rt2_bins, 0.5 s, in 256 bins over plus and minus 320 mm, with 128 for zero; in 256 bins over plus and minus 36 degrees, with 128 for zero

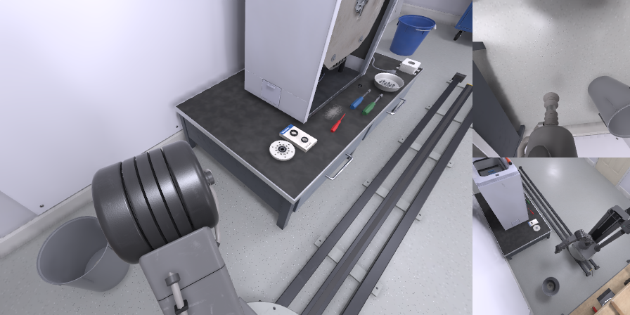R 428 -140 399, 0 0 -100, 0 100 0, 40. Base. Camera 114 -41 1101, 44 -45 -77, -73 -68 -2

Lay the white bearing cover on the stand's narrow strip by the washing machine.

0 128 128 128 128 128 128 0 124 68 124
